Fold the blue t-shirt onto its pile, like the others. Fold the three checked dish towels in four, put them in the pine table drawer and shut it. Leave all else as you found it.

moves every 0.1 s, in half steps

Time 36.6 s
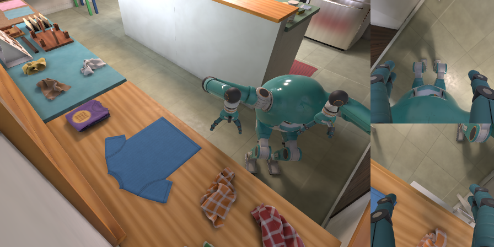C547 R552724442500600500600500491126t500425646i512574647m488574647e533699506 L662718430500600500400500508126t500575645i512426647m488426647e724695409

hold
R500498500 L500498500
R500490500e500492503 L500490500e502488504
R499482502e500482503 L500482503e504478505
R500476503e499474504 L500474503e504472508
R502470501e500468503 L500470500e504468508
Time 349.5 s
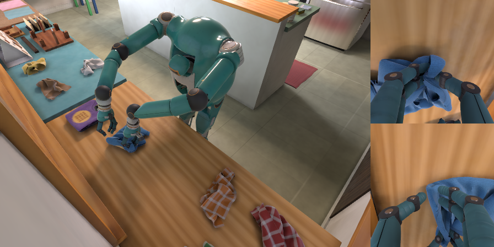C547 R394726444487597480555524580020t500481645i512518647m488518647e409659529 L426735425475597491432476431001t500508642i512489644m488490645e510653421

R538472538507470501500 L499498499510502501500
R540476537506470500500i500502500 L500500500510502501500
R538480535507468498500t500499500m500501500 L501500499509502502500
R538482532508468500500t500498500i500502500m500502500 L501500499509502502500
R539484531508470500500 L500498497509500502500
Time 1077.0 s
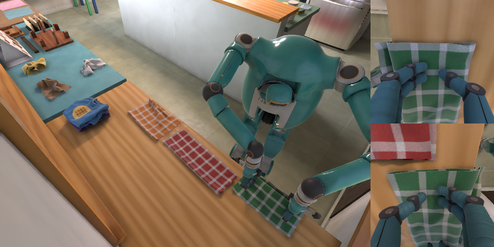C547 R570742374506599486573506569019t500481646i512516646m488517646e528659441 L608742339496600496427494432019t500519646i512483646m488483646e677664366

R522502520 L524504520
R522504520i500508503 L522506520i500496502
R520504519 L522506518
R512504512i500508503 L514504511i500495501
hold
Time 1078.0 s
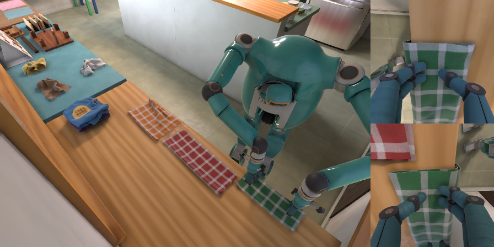C547 R575742379506599486573505569020t500481646i512519647m488517646e527659441 L613742343496600496427495432021t500519646i512481647m488481647e683664367

hold
Li500497501
Li500498501
Ri500505501
hold
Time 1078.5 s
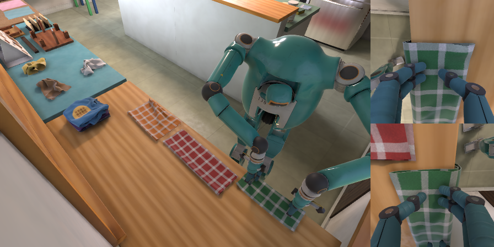C547 R575742379506599486573505569021t500481646i512520647m488517646e527659441 L613742343496600496427495432021t500519646i512481647m488481647e683664367

Ri500504501 Lm500498501
hold
Ri500503501
Li500498501
hold
Ri500502501 Li500499501
L500504500m500498501
R495502497 L498502498
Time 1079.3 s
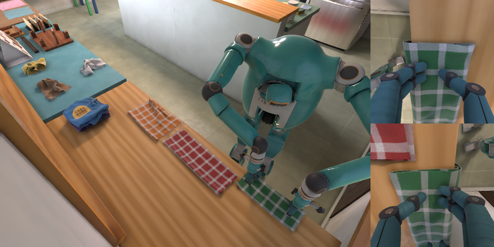C547 R575742379506599486572505569021t500481646i512519647m488517646e527659441 L613742343496600496427495432020t500519646i512482647m488481647e683663367

R488502490i500502501 L490502492
R481504485i500501501 L483504485
R478504482 L478504482
R478502480i500499500 L478502482m500501500
R478504480i500498500 L478502482i500501500
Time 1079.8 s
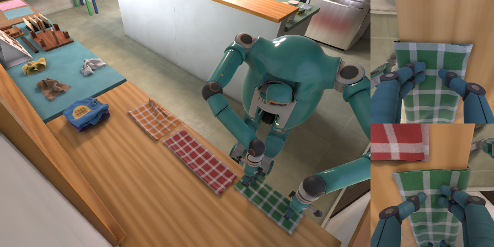C547 R570742375506599486573505569021t500481646i512521647m488517646e527659441 L609742340496600497427495431022t500519646i512480647m488480647e679664366

R480502481i500497500 L478502480
R480502481i500497500 L478502480m500502500
R478502482 L478500482i500501500
R480502481i500498499 L479500484i500501499m500502499
R480502481i500498499 L478502482i500501499
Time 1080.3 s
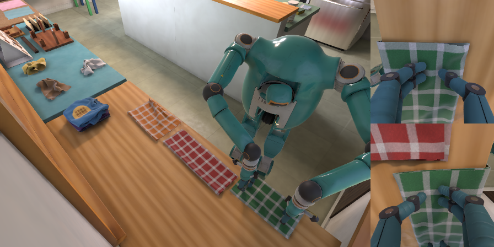C547 R565742371506599486573505569020t500481646i512518647m488517646e528660440 L603742335496600497427495432020t500519646i512482647m488482647e672665366

R481502483 L478502482
R481502483 L481502483
R481502483 L481502483
R481504483 L481504483m500499500
R482504481 L481504483
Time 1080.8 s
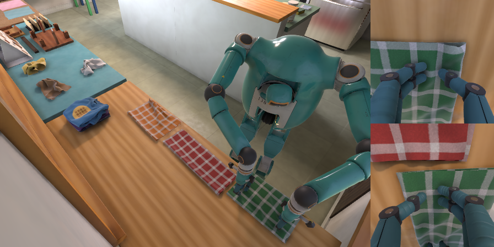C547 R560742366506599486573505569020t500481646i512517646m488517646e530661440 L598742330496600497427495432020t500519646i512482646m488482646e664666367

R482504481 L481504483
R481504483 L482504483
R483504485 L483504485
R490504492i500501500
Li500500501
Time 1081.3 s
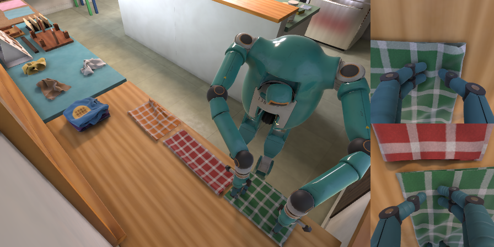C547 R556742363506599486573505569019t500481646i512517646m488517646e533662438 L594742327496600497427495431020t500519646i512482646m488482646e657666367

Ri500501501
Ri500501501 Lm500500501
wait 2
R498474500i500502501 L502476500
R498446500t500499500i500503502m500502501 L502448500i500499500
R500436502498502498500i500502501 L500438500
R502450510t500497500i500502500m500503500 L503448506t500501500m500499500
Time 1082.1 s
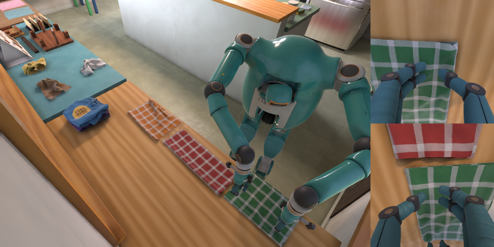C547 R556733363506599485573506568022t500480646i512520648m488519647e529656439 L594733327496600496427494432020t500519646i512482647m488482647e660661366

R499458518498500498500t500498500 L506458509502500502500i500499500
R499456525t500497500i500502499m500503500 L506456511t500502500i500499500m500498499
R496458533498500500500 L507458515i500499500
R498462541498500498500t500497500i500503500m500503500 L508462519502500502500t500502500i500498500
R497464549498500498500 L510466522t500501500m500499500
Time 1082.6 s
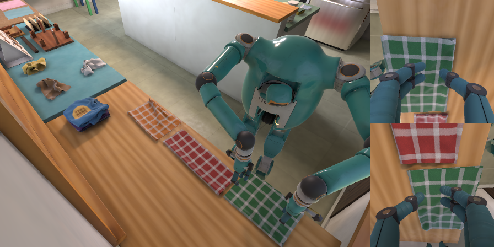C547 R556722371506598483573507568028t500476646i512522647m488522647e519648445 L596722331494600497427494432024t500521646i512480647m488480646e666656364

R497466558498500498500t500497500i500503500m500503500 L513468524t500501500m500498500
R496472564 L515470528502500502500t500501500m500499500
R494476573498500498500t500497500i500503500m500503500 L516474532i500499500m500498500
R493480579t500498500 L517480535504500501500t500501500m500499500
R494484585500500498500t500497500i500503500m500503500 L517484537t500502500i500498500m500499500
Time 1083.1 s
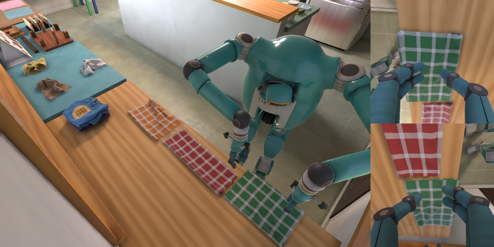C547 R555714389507598480573509567036t500473646i512526647m488526647e506641458 L600714339493600499427494432027t500523646i512478647m488478646e674652364

R495490593500498498500t500498500 L520490541m500499500
R493494591 L520494541502500502500t500501500
R495498558500500500500 L513496524
R500500520 L503498507
hold
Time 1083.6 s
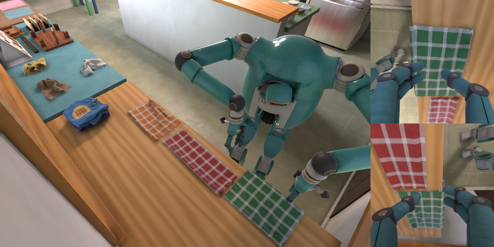C547 R554712407508597478573509568040t500471646i512528647m488528647e498639470 L604712346492600500428494431030t500524646i512477647m488477646e680651364

hold
hold
hold
hold
L498502498
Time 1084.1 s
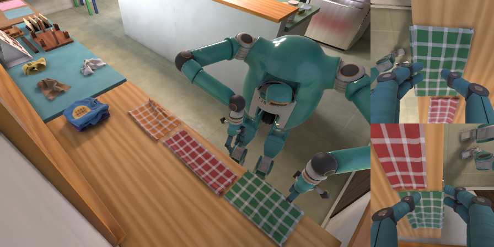C547 R554712406508597479573509568040t500471646i512528647m488528647e498639470 L604712346492600500427494431030t500524646i512477647m488477646e680651364

hold
L500500498
hold
hold
B497499499
B489497495
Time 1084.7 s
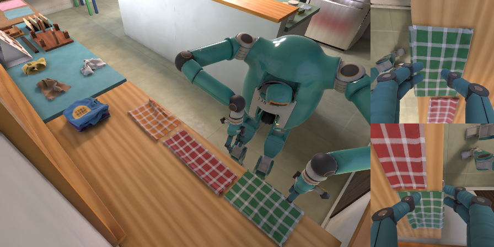C547 R554712406508597479573508568040t500471646i512528647m488528647e498639470 L603712346492600500427495431030t500524646i512477647m488477646e680651365

B478494489
R501498506 B465491482
B455488478
B447486474
B441485471
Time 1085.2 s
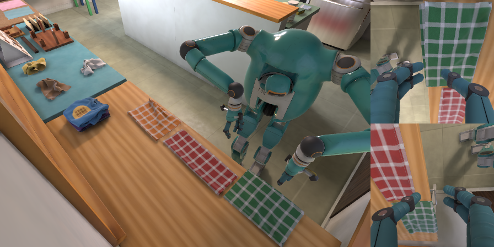C547 R555712431507597479578508563040t500471646i512528647m488528647e504639498 L601712367492600501423495437030t500524646i512477647m488477646e678651380

L501500502 B438484470
B438484469
B440485470
B444486472
B451487476
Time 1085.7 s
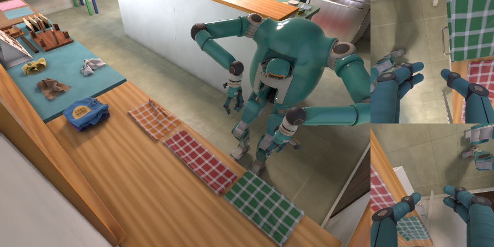C547 R562712471504597478584509553040t500471646i512528647m488528647e519639543 L600712403493600501416494446030t500524646i512477647m488477646e678651407

B459489480
B469492484
B481495490
B492498496
hold
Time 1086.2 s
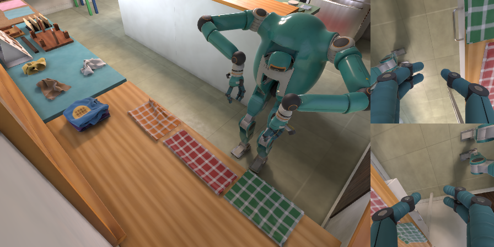C547 R567712489503597477587509549040t500471646i512528647m488528647e527639563 L601712419492600501414494450030t500524646i512477647m488477646e679651418

hold
hold
hold
hold
hold
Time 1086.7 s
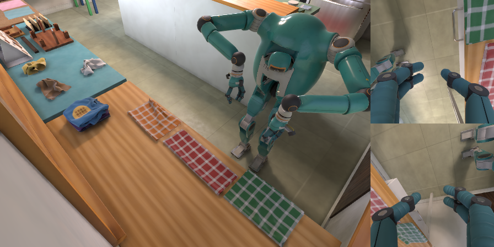C547 R566712488503597478587509549040t500471646i512528647m488528647e527639563 L601712418492600502414494450030t500524646i512477647m488477646e679651418

hold
L500500500 E504500
E510500
E514500
hold
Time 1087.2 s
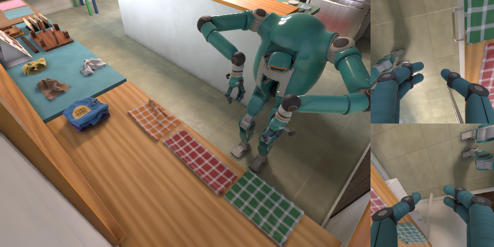C547 R566712488503597478587509549040t500471646i512528647m488528647e527639563 L601712418493600502414494450030t500524646i512477647m488477646e679651418

hold
hold
hold
hold
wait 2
L508512486495494515500t500501500i500499500m500499500
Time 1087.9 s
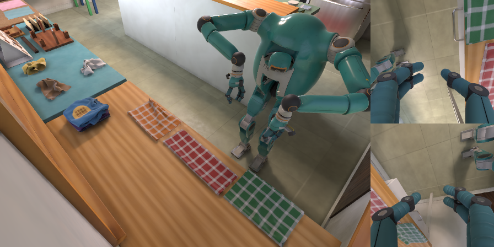C547 R566712488503597478587509549040t500471646i512528647m488528647e527639563 L600712418491600501414493450030t500524646i512477647m488477646e679651418

L517534476494490528500t500502500i500498500m500498500
L521550472494488534500
L517554472494488534500t500502500i500498500m500498500
L514554471493488533500
L510556470493488533500t500502500i500498500m500498500
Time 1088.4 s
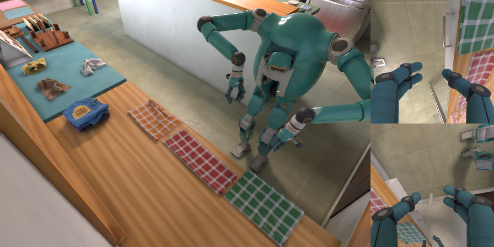C547 R566712488503597478587509549040t500471646i512528647m488528647e527639563 L604726410462592492426465442035t500527646i512474647m488475647e698657419

L508554471493488533500
L507554474495488532500t500502500i500498500m500498500
L504554473493486533500m500498500
L501554474493488533500
L499554475487496528500
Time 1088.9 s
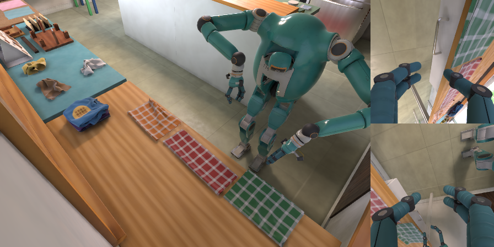C547 R566712488503597478587509549040t500471646i512528647m488528647e527639563 L605740402438577482447442438039t500529646i512472647m488472647e709668424

L494554474481504522500
L492552473478506521500
L489552472478506521500
L487552471478506521500
L482552470478506519500
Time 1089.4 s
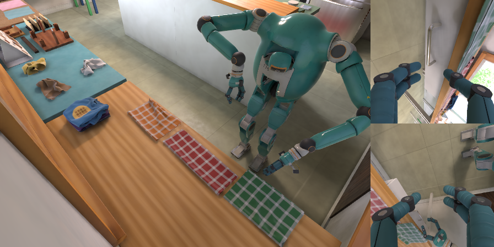C547 R566712488503597478587509549040t500471646i512528647m488528647e527639563 L601754394424558473457422455040t500529646i512472647m488472647e709684431

L480550469478506519500
L480546469479506519500
L488530481485502512500
hold
hold
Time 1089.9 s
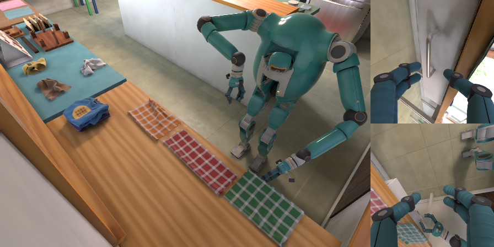C547 R566712488503597478587509549040t500471646i512528647m488528647e527639563 L598761389417546469464413467040t500529646i512472647m488472647e703696437

hold
R499488498499500503500 Lm500501500
L495502498
L492504497
L490508497
